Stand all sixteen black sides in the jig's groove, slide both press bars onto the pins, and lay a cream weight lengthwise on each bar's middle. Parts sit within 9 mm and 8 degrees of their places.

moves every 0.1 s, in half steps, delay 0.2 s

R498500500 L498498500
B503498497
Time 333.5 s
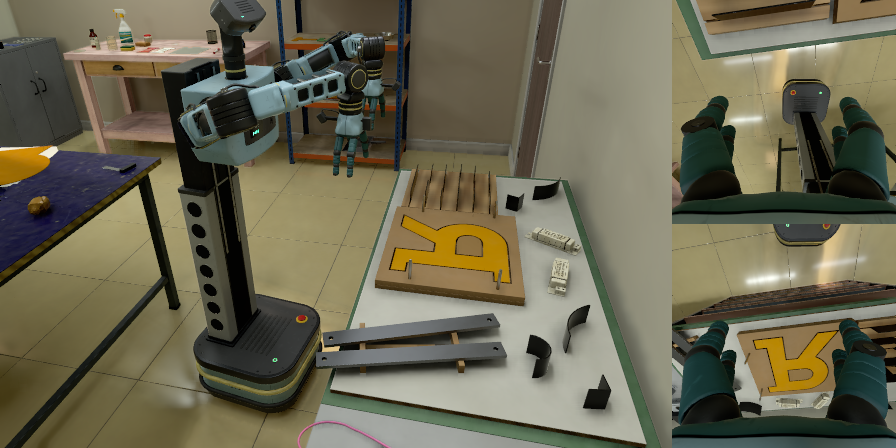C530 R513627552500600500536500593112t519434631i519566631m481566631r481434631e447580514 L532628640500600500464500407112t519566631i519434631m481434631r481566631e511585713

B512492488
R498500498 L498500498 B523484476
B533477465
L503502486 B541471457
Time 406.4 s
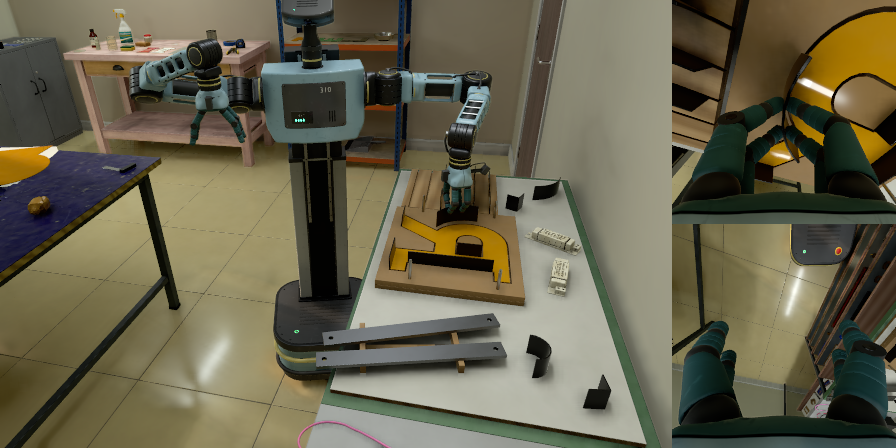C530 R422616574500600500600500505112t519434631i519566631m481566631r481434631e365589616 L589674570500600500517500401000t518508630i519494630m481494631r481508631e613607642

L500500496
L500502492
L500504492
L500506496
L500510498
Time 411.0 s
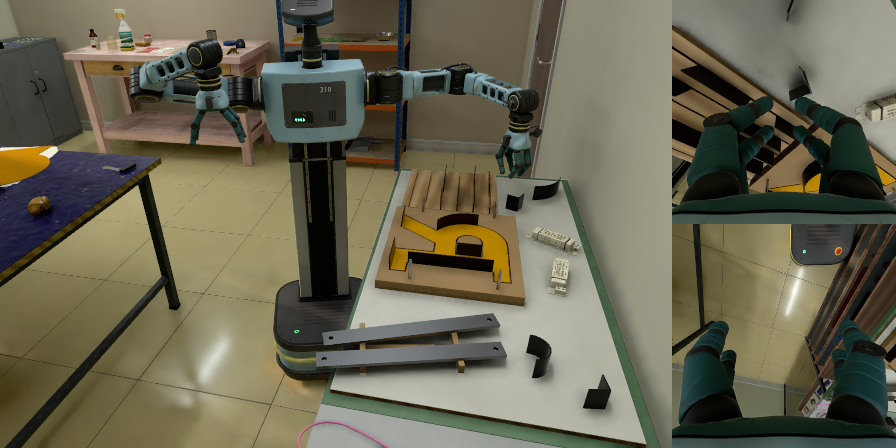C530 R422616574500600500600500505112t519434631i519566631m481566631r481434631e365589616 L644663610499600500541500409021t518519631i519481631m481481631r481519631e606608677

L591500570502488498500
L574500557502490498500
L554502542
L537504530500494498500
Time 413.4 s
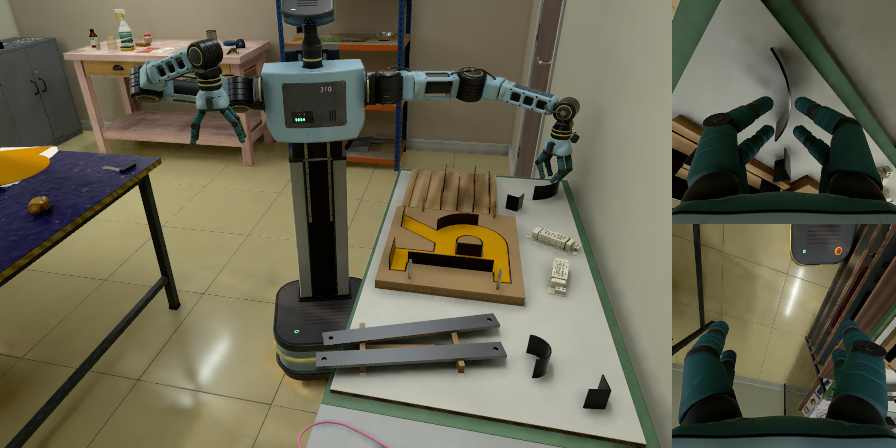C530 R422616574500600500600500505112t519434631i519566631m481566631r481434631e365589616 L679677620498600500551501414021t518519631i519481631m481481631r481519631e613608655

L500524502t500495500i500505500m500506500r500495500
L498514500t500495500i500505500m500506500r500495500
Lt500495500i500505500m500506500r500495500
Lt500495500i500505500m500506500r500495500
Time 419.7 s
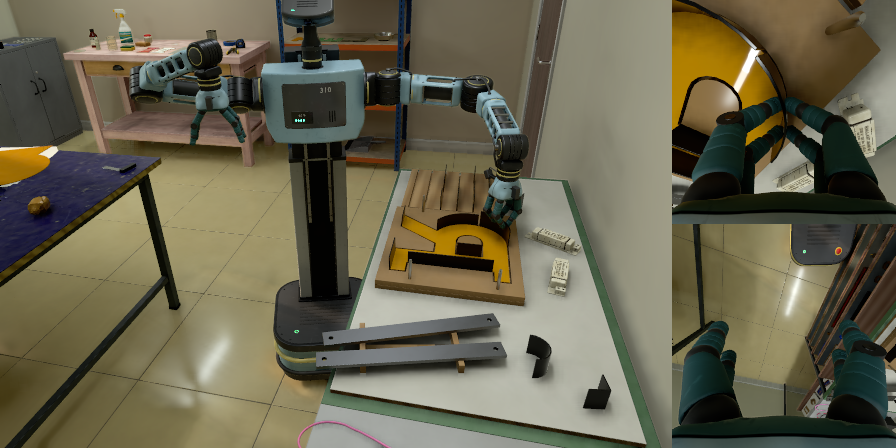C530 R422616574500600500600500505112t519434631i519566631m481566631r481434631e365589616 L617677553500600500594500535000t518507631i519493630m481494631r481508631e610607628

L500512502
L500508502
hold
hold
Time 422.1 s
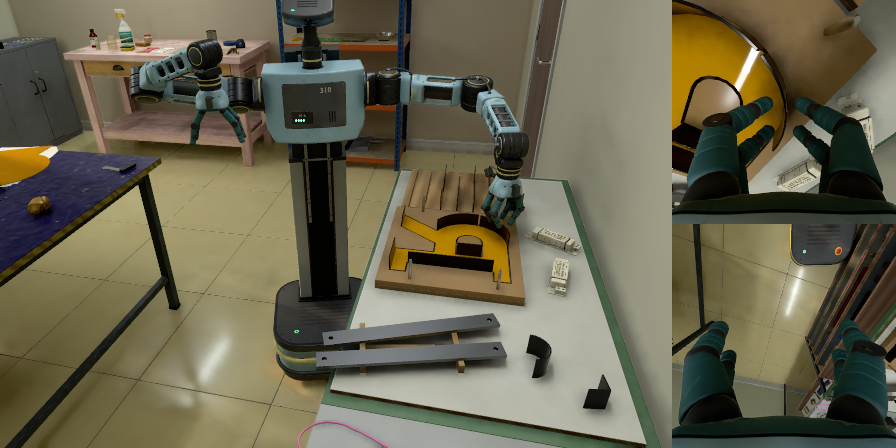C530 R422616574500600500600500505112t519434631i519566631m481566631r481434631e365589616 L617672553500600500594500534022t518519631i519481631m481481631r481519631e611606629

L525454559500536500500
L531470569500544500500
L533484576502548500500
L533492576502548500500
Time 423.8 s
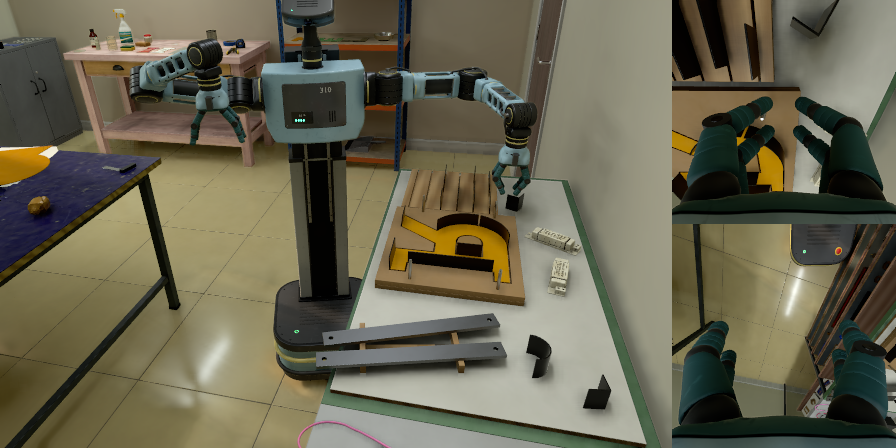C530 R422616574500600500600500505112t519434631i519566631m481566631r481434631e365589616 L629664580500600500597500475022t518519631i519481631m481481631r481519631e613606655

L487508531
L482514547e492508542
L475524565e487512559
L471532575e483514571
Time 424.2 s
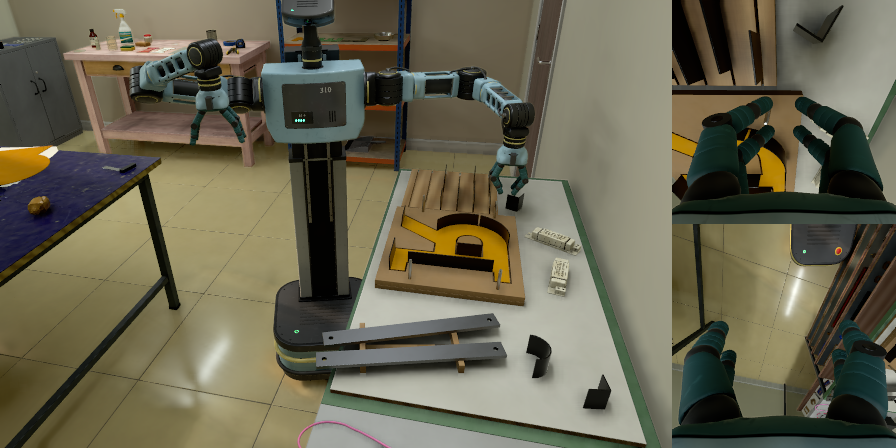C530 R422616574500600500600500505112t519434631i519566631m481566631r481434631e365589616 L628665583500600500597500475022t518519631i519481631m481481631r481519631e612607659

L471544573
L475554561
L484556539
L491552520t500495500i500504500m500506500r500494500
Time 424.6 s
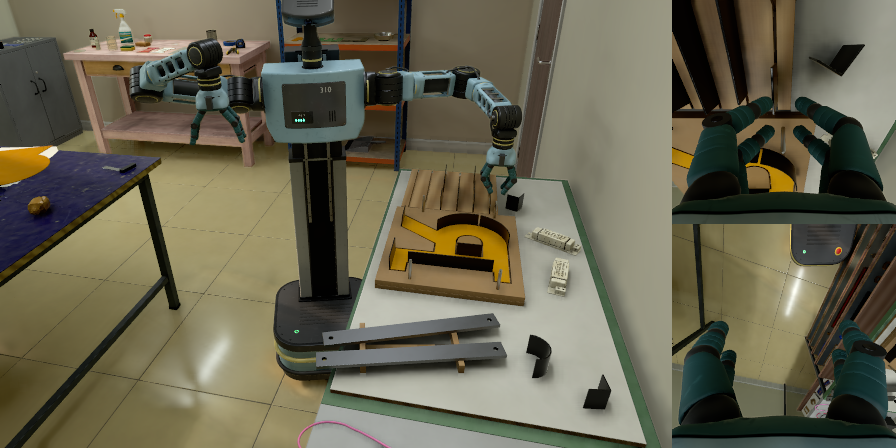C530 R422616574500600500600500505112t519434631i519566631m481566631r481434631e365589616 L623672595500600500597499475022t518519631i519481631m481481631r481519631e610608670

L496540508
L498528504t500495500i500504500
L500516504t500495500i500504500m500506500r500494500
Lt500495500i500504500m500506500r500494500
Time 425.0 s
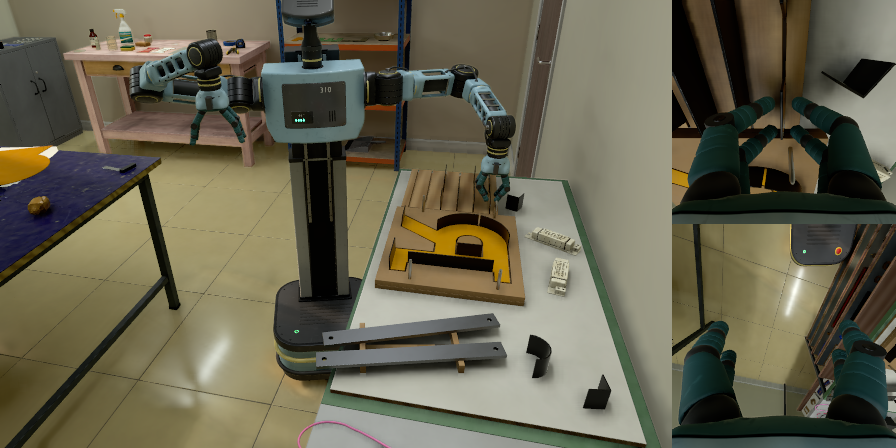C530 R422616574500600500600500505112t519434631i519566631m481566631r481434631e365589616 L622679597500600500597500475014t518514631i519484631m481486631r481514631e609608671

Lt500495500i500504500m500506500r500494500
Lt500495500i500504500m500506500r500494500
Lt500495500i500504500m500505500r500495500
Lt500495500i500504500m500501499r500499499
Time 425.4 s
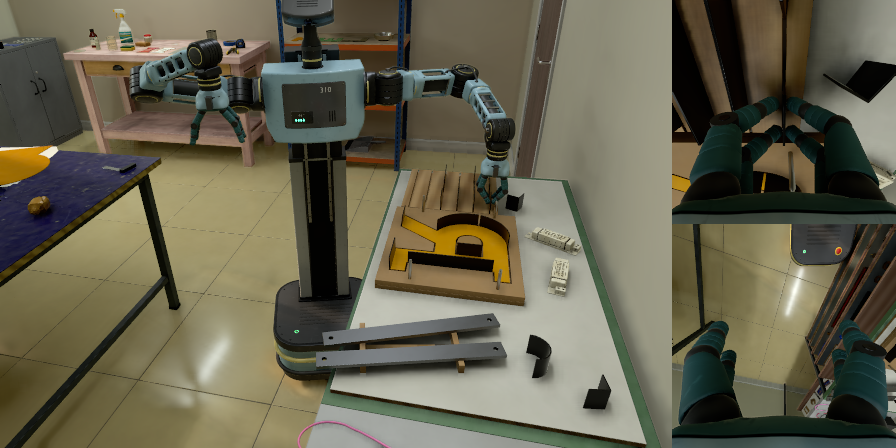C530 R422616574500600500600500505112t519434631i519566631m481566631r481434631e365589616 L623680597500600500597500475004t518509631i519488631m481492632r481508632e609608671

Lt500501500i500504500r500500499
Lt500498499i500501500m500505498r500496499
Lt500493497i500508497m500513495r500488496
Lt500488494i500514492m500519491r500481491
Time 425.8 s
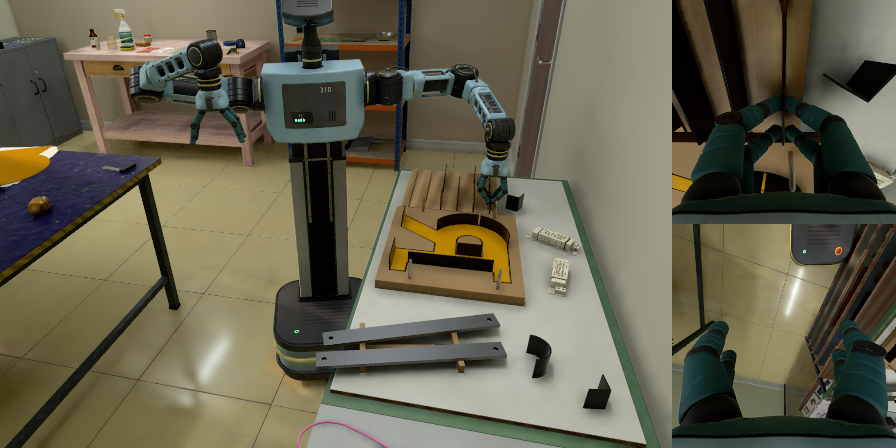C530 R422616574500600500600500505112t519434631i519566631m481566631r481434631e365589616 L623680597500600500597500475001t518508632i519491631m481491632r481508632e609608670

L498494502t500486493i500518490m500522488r500478488
L498486502m500522488
L498474502t500488494
L498462502m500522489
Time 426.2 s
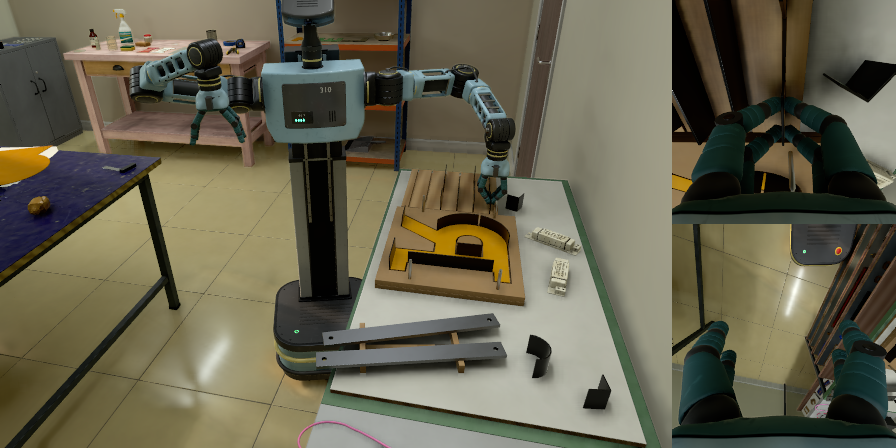C530 R422616574500600500600500505112t519434631i519566631m481566631r481434631e365589616 L623680597500600500597500475000t518505631i519492630m481493632r481506631e609608671

L498446502
L498428502e498502504
L496418492e500506498
L491418478
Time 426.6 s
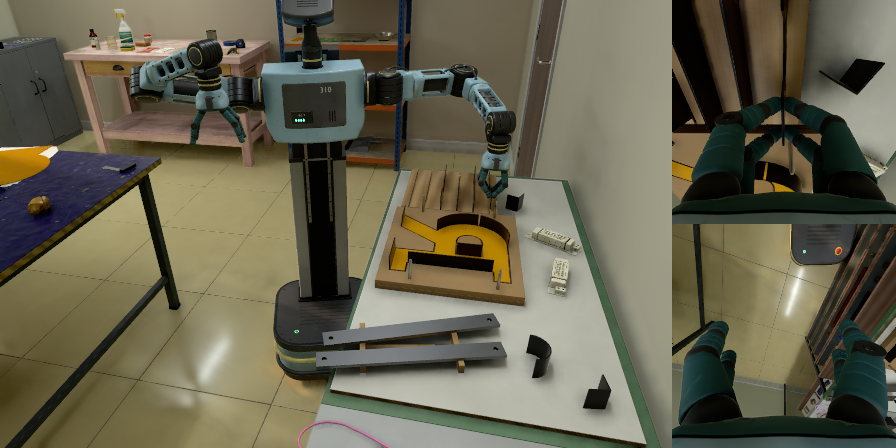C530 R422616574500600500600500505112t519434631i519566631m481566631r481434631e365589616 L622672597500600500597500475000t518505631i519492630m481493632r481506632e609608672

L482430451
L474448419
L465466392
L460482376
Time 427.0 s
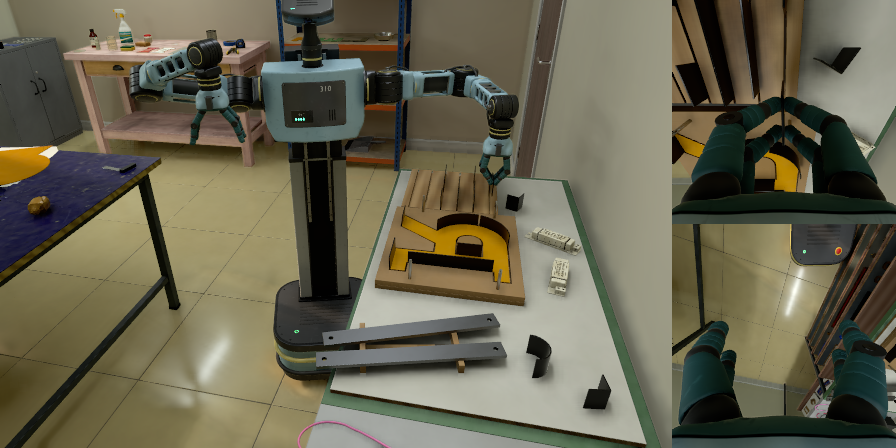C530 R422616574500600500600500505112t519434631i519566631m481566631r481434631e365588616 L620660590500600500597500475000t518505631i519492630m481493632r481506632e611607666

L456492370500500500500
L456496368
L454498366
L454498366
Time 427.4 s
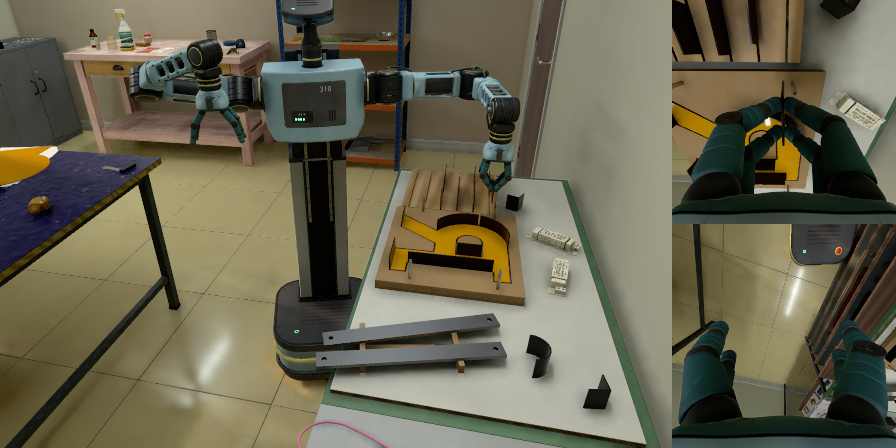C530 R422616574500600500600500505112t519434631i519566631m481566631r481434631e365588616 L614658570500600501597500475000t518505631i519492630m481493632r481506632e613605646

L454502366
L456506366
L458518376
L463532392
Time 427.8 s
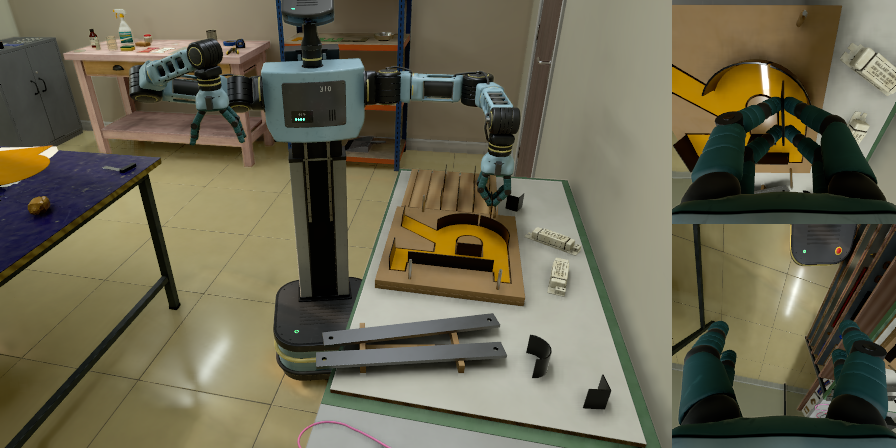C530 R422616574500600500600500505112t519434631i519566631m481566631r481434631e365589616 L607659548499600501597501475000t518505631i519492630m481493632r481506632e609603624

L474550421
L484564453
L495566480
L500556496
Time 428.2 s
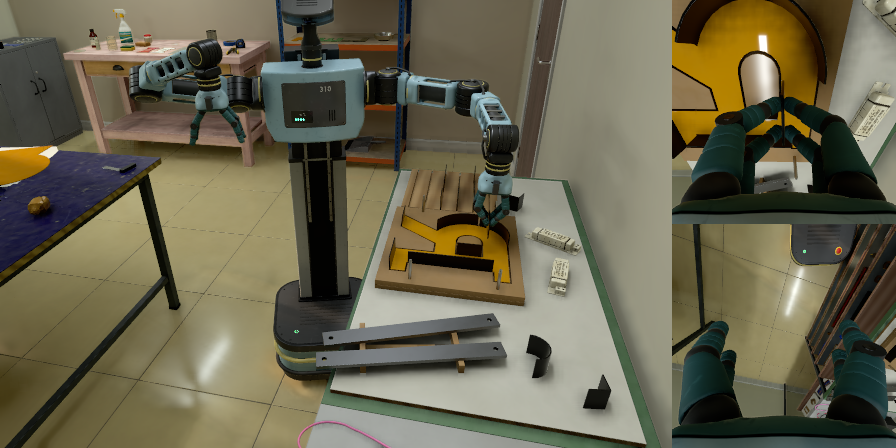C530 R422616574500600500600500505112t519434631i519566631m481566631r481434631e365589617 L602665533500600501597501475000t518505631i519492630m481493632r481506632e601605609

L502540502
L500524502
L500512502
hold
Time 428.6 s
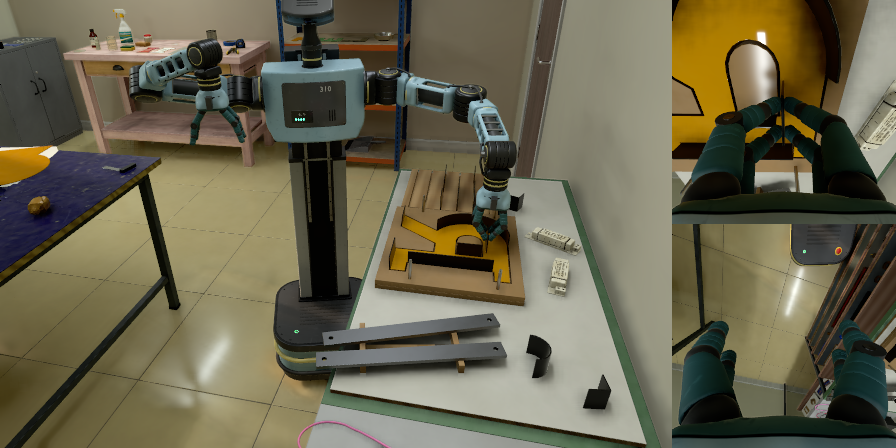C530 R422616574500600500600500505112t519434631i519566631m481566631r481434631e365589617 L602673532500600500597500475000t518505631i519492630m481493632r481506632e601608608

hold
hold
hold
hold
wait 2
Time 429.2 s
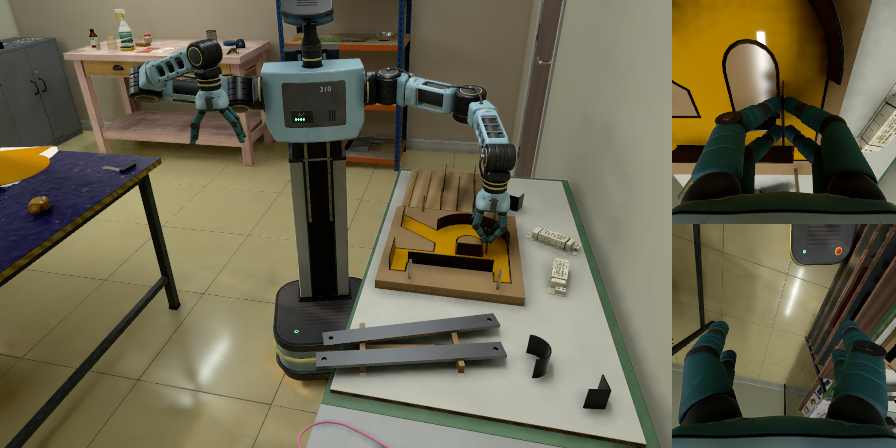C530 R422616574500600500600500505112t519434631i519566631m481566631r481434631e365589617 L602674532500600500597500475000t518505631i519492630m481493632r481506632e601608608

hold
L498500504
L496502508500502500500
L492502510
L489502512500504500500
L490504510
L494508506
L496512504
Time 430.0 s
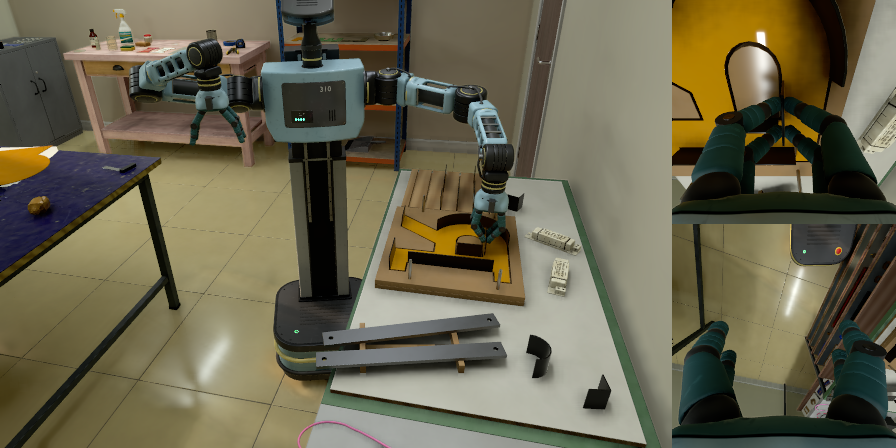C530 R422616574500600500600500505112t519434631i519566631m481566631r481434631e365589617 L601675533500600500597500474000t518505631i519492630m481493632r481506632e601609609

L498514502
L500514502
L500514502
L500514502
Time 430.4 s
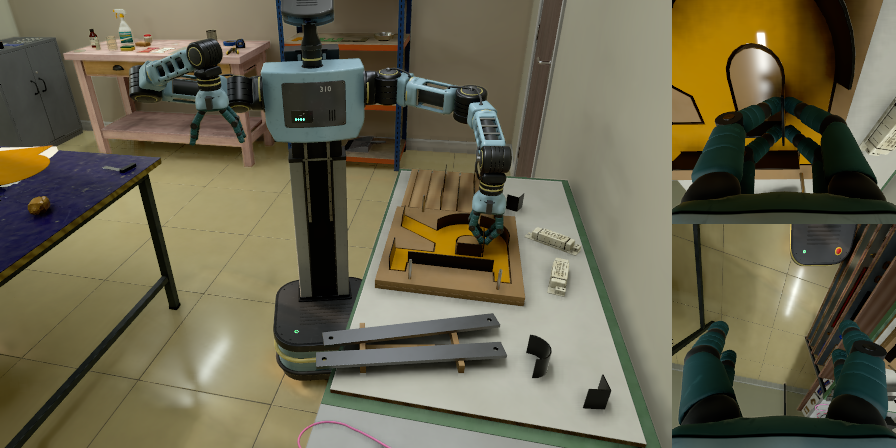C530 R422616574500600500600500505112t519434631i519566631m481566631r481434631e365589617 L600677533500600500596500474000t518505631i519492630m481493632r481506632e601609609

L498514502
L498512502
hold
hold
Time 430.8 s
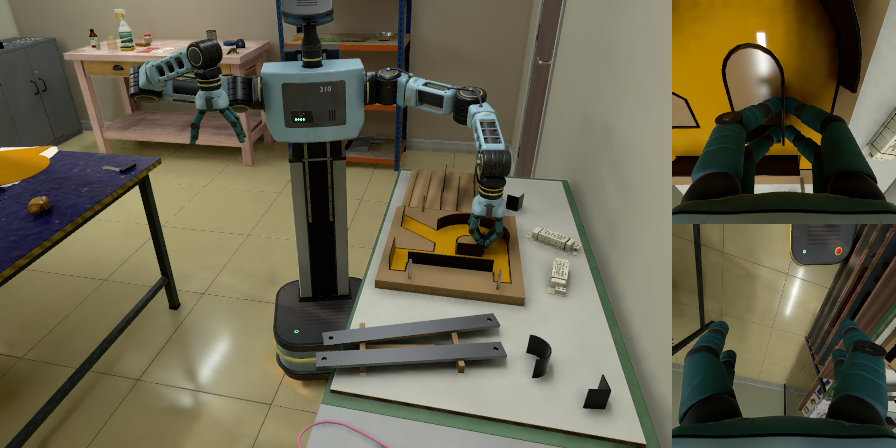C530 R422616574500600500600500505112t519434631i519566631m481566631r481434631e365589617 L601679533500600500596500474000t518505631i519492630m481493632r481506632e601610609

hold
L500502502
L500500502
hold
hold
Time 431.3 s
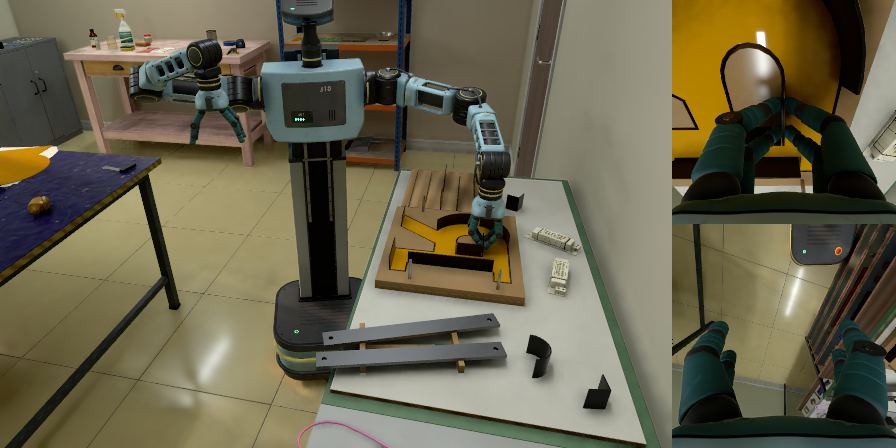C530 R422616574500600500600500505112t519434631i519566631m481566631r481434631e365589616 L600680533500600500596500474000t519505631i519492630m481493632r481506632e601610609

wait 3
Lt500489495m500521489r500480489
Lt500495498i500509496m500510496r500490496
Lt500501500i500499500m500499500r500501500
Lt500502500i500497500m500498500r500502500
L500500502t500504500i500496500m500496500r500504500
Lt500509500i500492500m500491499r500509499
hold
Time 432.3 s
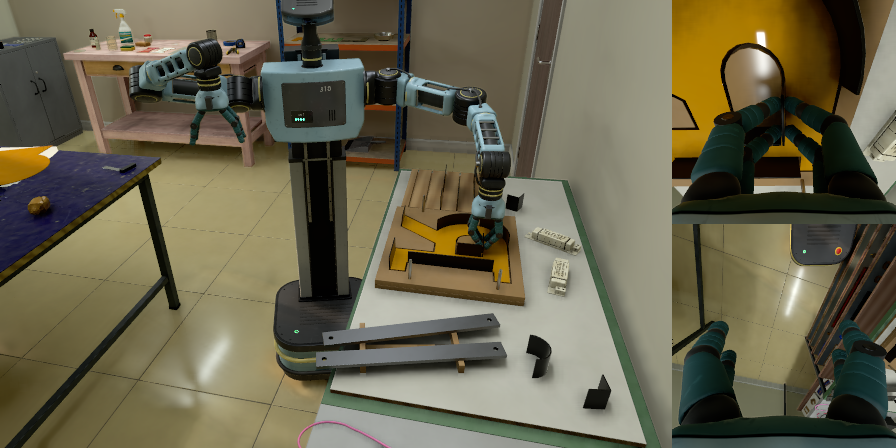C530 R422616574500600500600500505112t519434631i519566631m481566631r481434631e365589617 L600680533500600500596500474002t519507631i519489631m481491632r481508632e601610609

Lt500505500i500497500m500495499r500505499
Lm500499500
L500494502t500502500i500499500m500499500r500502500
L500488502
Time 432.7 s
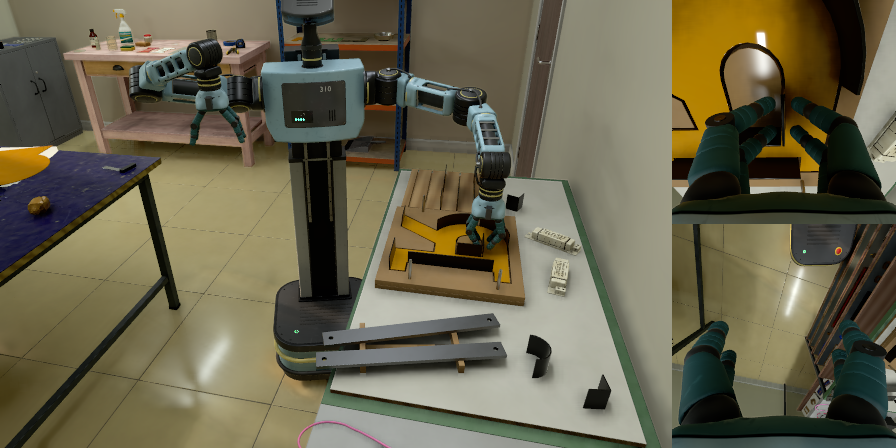C530 R422616574500600500600500505112t519434631i519566631m481566631r481434631e365589617 L601680533500600500596500474016t519515631i519483631m481483631r481516631e601610609

L500478502t500502500
L498470502
L498456502
L500444502
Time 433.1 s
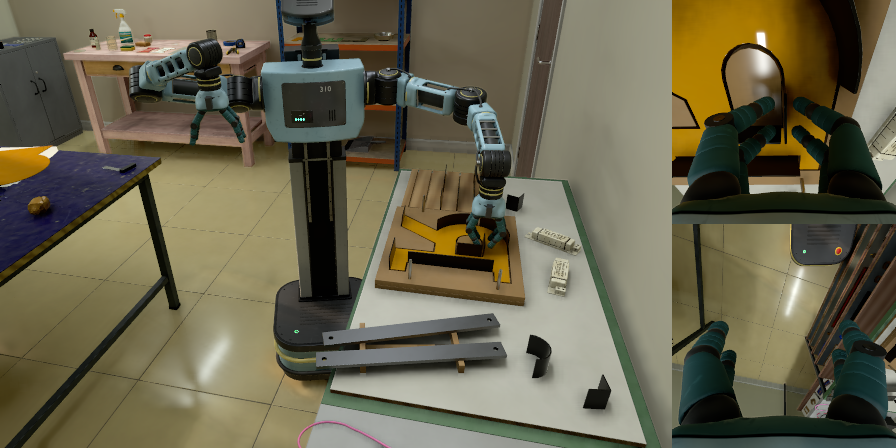C530 R422616574500600500600500505112t519434631i519566631m481566631r481434631e365589617 L601678533500600500596500474019t519517631i519482631m481483631r481517631e601609609

L500438502
L500438502
L498448502
L498460502
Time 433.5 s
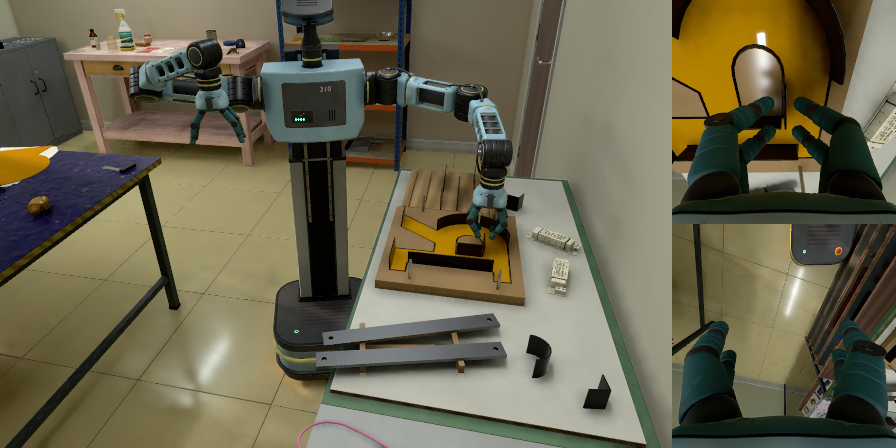C530 R422616574500600500600500505112t519434631i519566631m481566631r481434631e365589617 L601669533500600500596500474019t519518631i519482631m481483631r481517631e602607610

L500476502
L500486502
hold
hold
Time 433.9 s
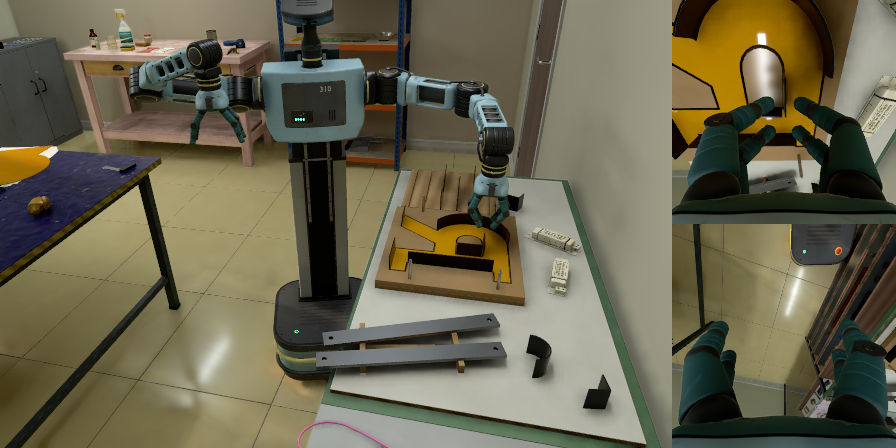C530 R422616574500600500600500505112t519434631i519566631m481566631r481434631e365589617 L601663533500600500596500474019t519518631i519482631m481483631r481517631e602605610

hold
hold
B501500500
B505498500
B510497500
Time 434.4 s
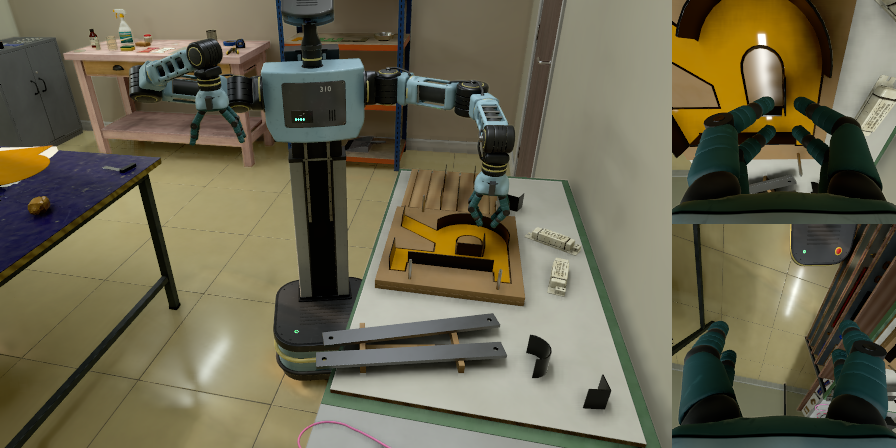C530 R422616574500600500600500505112t519434631i519566631m481566631r481434631e365589616 L601663533500600500596500474019t519518631i519482631m481483631r481517631e602605610

B516495500
B521494499
B526492499
B530491499
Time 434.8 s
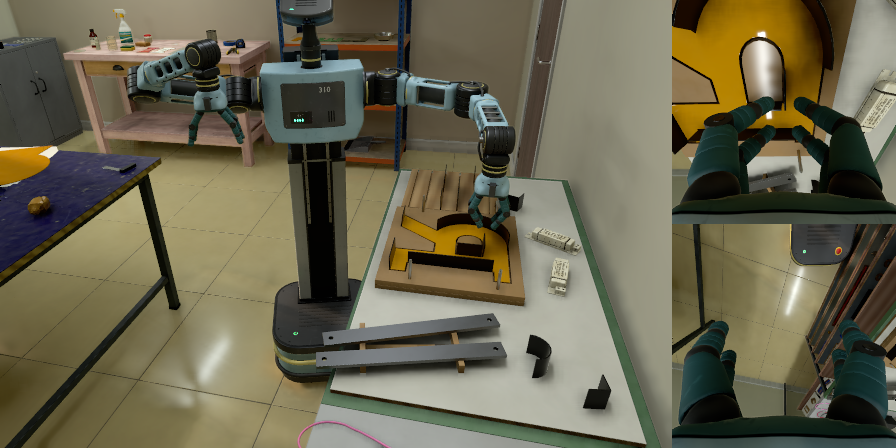C530 R421615569500600500600500505112t519434631i519566631m481566631r481434631e363588610 L599663528500600500596500474019t519518631i519482631m481483631r481517631e600605603

B534489499
B538488499
B543487499
B547486499
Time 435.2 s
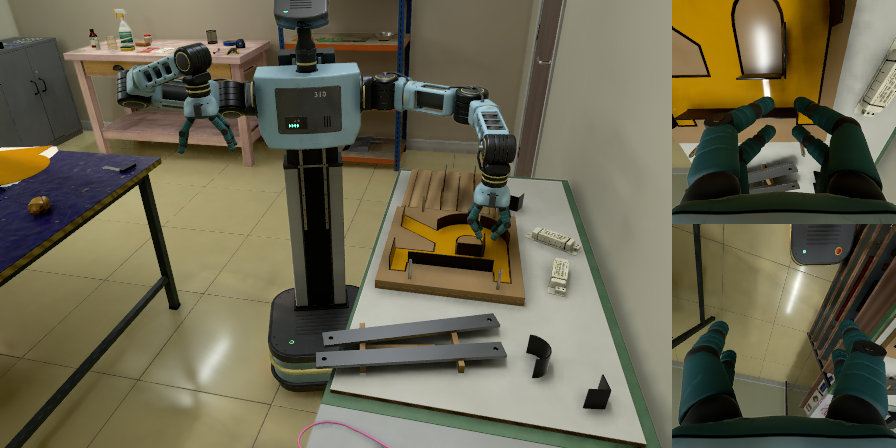C530 R417615556500600500600500505112t519434631i519566631m481566631r481434631e359588596 L595663514500600500596500473019t519518631i519482631m481483631r481517631e596605588

B549485498
B552484498
B555483498
B557482499
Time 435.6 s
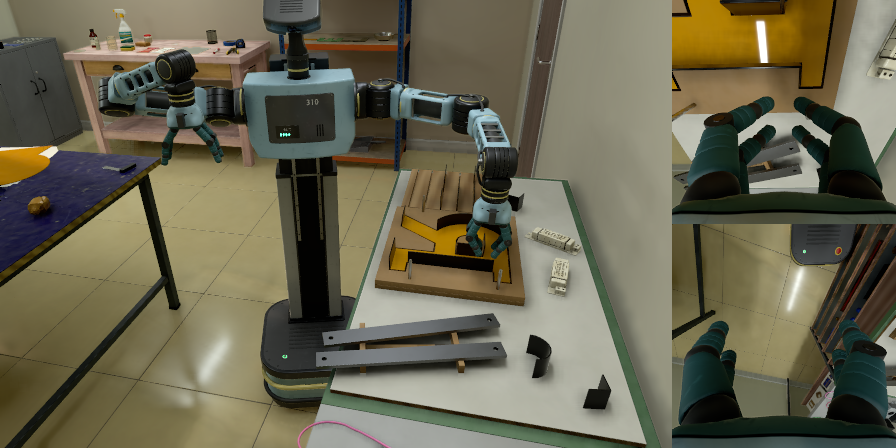C530 R411616535500600500600500505112t519434631i519566631m481566631r481434631e354589575 L590663492500600500596500473019t519518631i519482631m481483631r481517631e591605566

B559482498
B560482498
B561481498
B561481499
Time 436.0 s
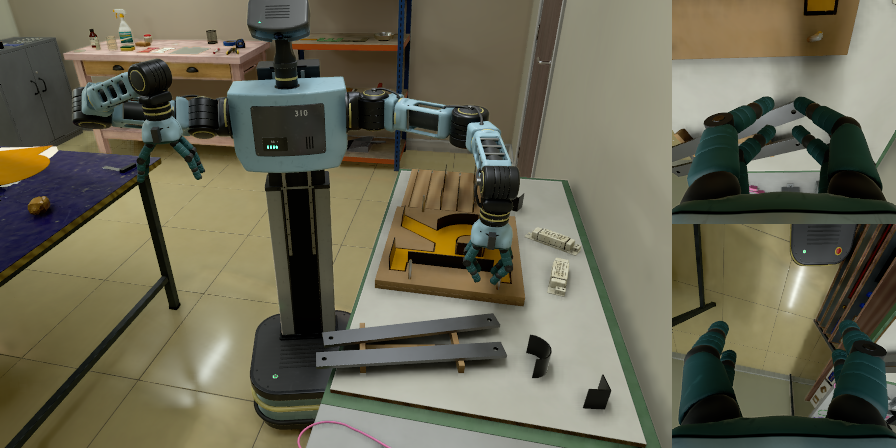C530 R404616510500600500600500504112t519434631i519566631m481566631r481434631e347589550 L582663466500600500596500472019t519518631i519482631m481483631r481517631e584605540

B561481498
B561481498
B560481498
B559482499
